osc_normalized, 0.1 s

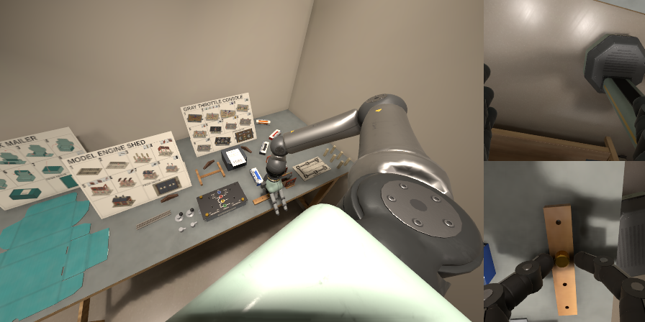R 371 -386 30, -1 -1 -100, -99 16 0, 19, tips 0 -19 145, 23 101 131, 0 17 147, -23 103 129. L 317 483 384, 0 0 -100, 0 -100 0, 126, tips 0 76 145, 23 -74 147, 0 -74 147, -23 -74 147. Base. Head -34 49. Camera 117 -45 741, 54 -37 -75, -57 -82 0

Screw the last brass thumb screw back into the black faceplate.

[0.000, 0.000, 0.000, 0.000, 0.000, 0.000, 0.86, 0.000, 0.000, 0.000, 0.000, 0.000, 0.000, 0.000, 0.000, 0.000, 0.000, 0.000, 0.000, 0.000, 0.000, 0.000, 0.000, 0.000, 0.000, -1.00, 0.000, 0.000, 0.000, 0.000, 0.000, 0.000, 0.000, 0.000, 0.000, 0.000, 0.000, 0.000, 0.000, 0.000, 0.000, 0.000, 0.000]
